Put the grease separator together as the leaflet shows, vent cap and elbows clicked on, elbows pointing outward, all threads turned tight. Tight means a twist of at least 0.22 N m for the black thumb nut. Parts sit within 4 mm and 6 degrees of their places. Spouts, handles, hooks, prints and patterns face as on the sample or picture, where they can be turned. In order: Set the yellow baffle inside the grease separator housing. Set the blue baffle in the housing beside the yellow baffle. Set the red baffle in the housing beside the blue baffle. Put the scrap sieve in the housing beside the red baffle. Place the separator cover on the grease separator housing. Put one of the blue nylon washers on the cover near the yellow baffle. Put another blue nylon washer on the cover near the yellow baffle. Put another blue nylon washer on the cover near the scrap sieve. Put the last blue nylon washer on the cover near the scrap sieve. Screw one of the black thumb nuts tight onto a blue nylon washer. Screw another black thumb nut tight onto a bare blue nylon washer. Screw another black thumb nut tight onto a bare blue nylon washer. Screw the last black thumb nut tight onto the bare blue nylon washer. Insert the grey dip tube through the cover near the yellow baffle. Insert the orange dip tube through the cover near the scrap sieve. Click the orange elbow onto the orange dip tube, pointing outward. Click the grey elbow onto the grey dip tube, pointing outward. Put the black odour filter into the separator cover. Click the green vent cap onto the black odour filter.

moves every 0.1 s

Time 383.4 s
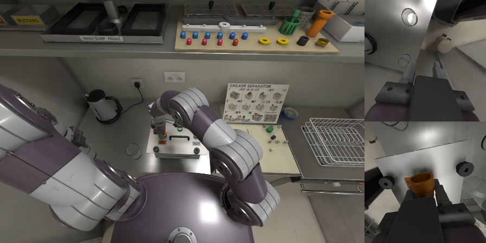C557 R471684350500600501502499600044e504578312 L401643304500600500514500401044e443540273

hold
R501497499500500499511
hold
R502498498
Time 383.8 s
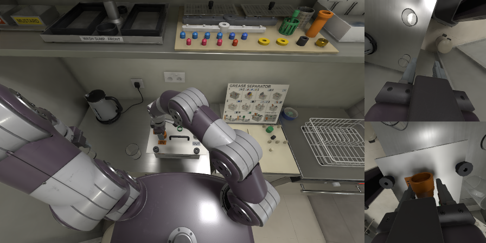C557 R471683350500600501502499600055e504578312 L401643305500600500514500401044e443540273

hold
hold
hold
R501488499500500501505
R501476499
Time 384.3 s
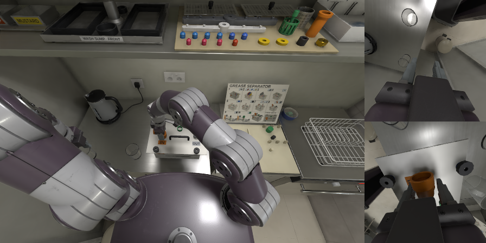C557 R471682350500600501502499600060e505577311 L401643304500600500514500401044e443540273

R501467499500500500500
R502464499
R509463497500498500500
R520468495499494500500
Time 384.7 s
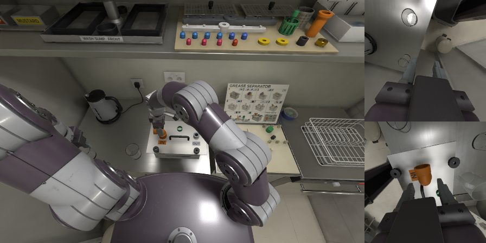C556 R471669350500600502502498600060e508568308 L401643305500600500514500401044e443540273

R536481491499490500500
R549496488500486499500
R556507487500484499500
R557513487499484499500
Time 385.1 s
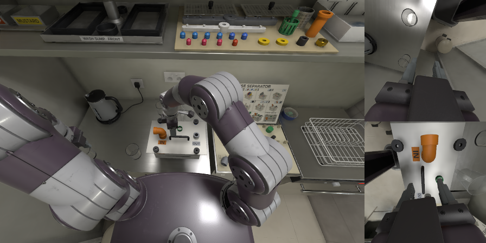C556 R490664346500600501483499599060e519559304 L401643305500600500514500401044e443540273

R557516487499484499500
R556516487500484500500
R556516486500483500500
R556516486500483499500
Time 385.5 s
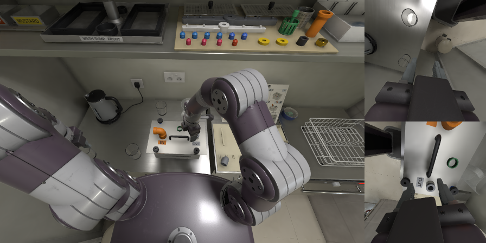C556 R512671341499600501461499592060e530557304 L401643305500600500514500401044e443540273

R557516486500484499500
R556516487500484499500
R556517487500484499500
R555518487500484499500
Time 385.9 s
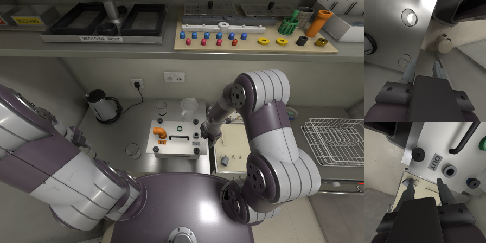C556 R532677337499600500442499582060e541558306 L401643305500600500514500401044e442540273

R554520487500484499500
R553524487500485499500
R550529488500486499500
R546535489500487499500
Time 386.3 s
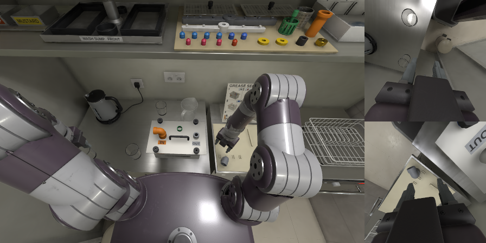C556 R557688331499600500424499565060e555565310 L401643305500600500514500401044e442540273

R537542491501489499500
R526547493501492499500e523542513 Le500499500
R515543495e513541508 Le500498500
R506534496e505534504 Le500498500
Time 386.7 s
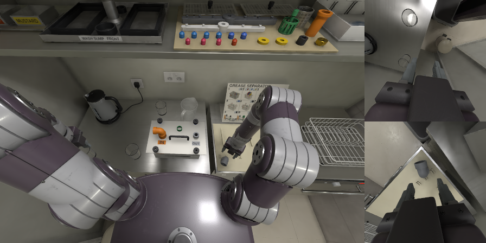C556 R567704329499600500417499556060e564580315 L400643305500600500514500401044e442539273

R501519497e500519502
R500507498e499507501 Le500500500
Re500501501
hold
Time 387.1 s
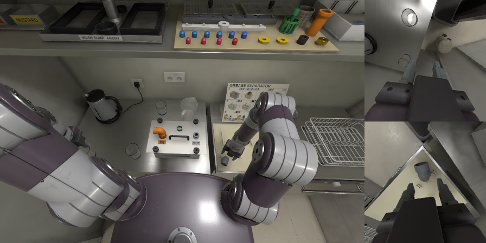C556 R568710329500600500417500556060e565584316 L401642305500600500514500401044e442539273

hold
hold
R500500500500499500500
hold
R500499499
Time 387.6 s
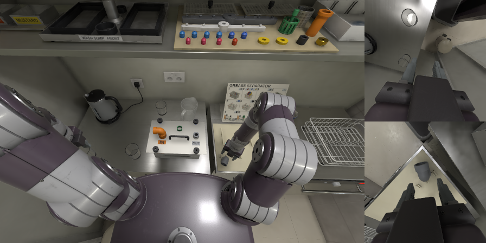C556 R568710329500600500417500555060e565585316 L401643305500600500514500401044e442539273

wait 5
R499500500
hold
hold
hold
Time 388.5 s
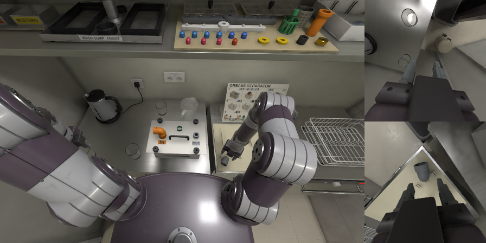C556 R568710329500600500417500555060e565585316 L401643305500600500514500401044e442539273

R500512498500498500500e499512500 Le500499500
R500525497500497499500e500524504 Le500498500
R500532497500497499500
R500532498
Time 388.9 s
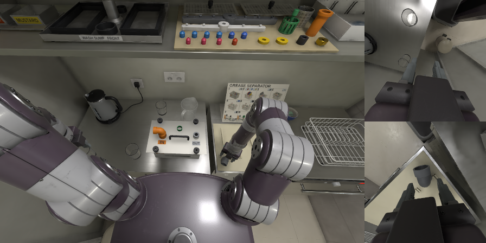C556 R568717328500600500415500553060e565593318 L401643305500600500514500401044e442538274

R500529499500500500500
R500522499
R500512499
hold
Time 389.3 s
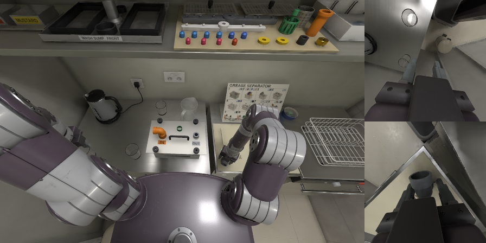C557 R568729328500600499415500552060e566602320 L401643304500600500514500401044e442538273

hold
hold
R500499499
hold
hold
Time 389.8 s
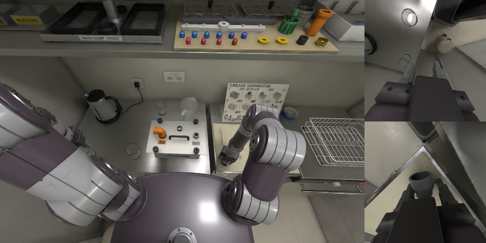C556 R568729328500600500415500552060e566603320 L401643305500600500514500401044e442538274

R500499499500500500460
R500499499500500500460
R500500499500500500460
R500500499500500500490
R500500499500500500490
R500500499500500500490
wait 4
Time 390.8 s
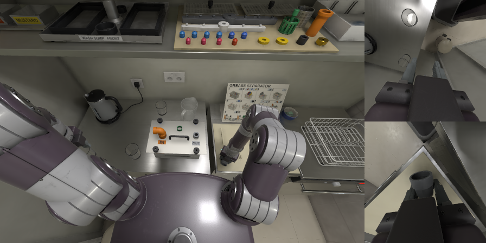C556 R568729328500600500415500552044e566602320 L401643305500600500514500401044e442538274

R500486500
R499471500500502500500
R497461501500508500500
R495459501500514500500
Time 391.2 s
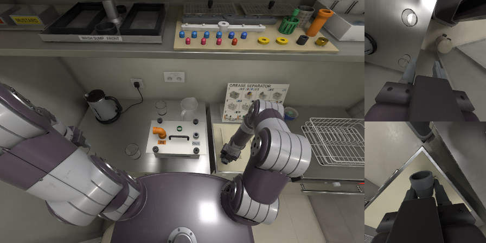C557 R567719328500600500417500556044e564593318 L401643305500600500514500401044e442538273

R493466503500517500500
R492476503499519500500
R493483504499520500500
R493487503500520500500
